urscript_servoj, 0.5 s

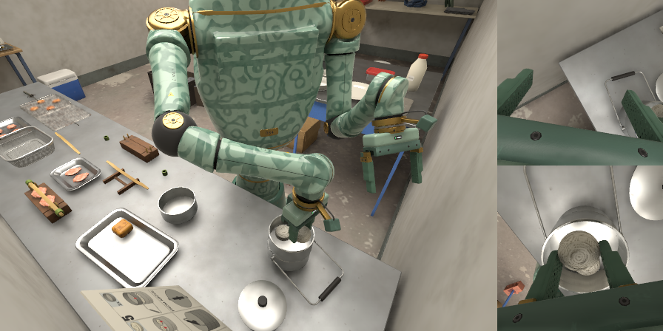R joints 72 8 -94 77 -137 94 17, 441 1 136, -1 0 -100, 45 -89 0, 46. L joints 16 2 -7 130 52 -140 60, 450 214 269, 57 1 -82, 0 -100 -1, 110. Torso joints 446. Base. Camera 786 -204 699, -74 16 -66, 23 97 -2
servoj([1.2505, 0.1440, -1.6465, 1.3526, -2.3941, 1.6458, 0.2930]) # right
rq_move(149) # right
servoj([0.2791, 0.0279, -0.1270, 2.2727, 0.9036, -2.4363, 1.0512]) # left
rq_move(0) # left
set_torso([0.446])
set_base([0.000, 0.000, 0.0000])

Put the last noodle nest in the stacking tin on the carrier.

servoj([1.2103, 0.1412, -1.6568, 1.3284, -2.4108, 1.6039, 0.3011]) # right
rq_move(162) # right
servoj([0.2790, 0.0284, -0.1264, 2.2727, 0.9044, -2.4356, 1.0507]) # left
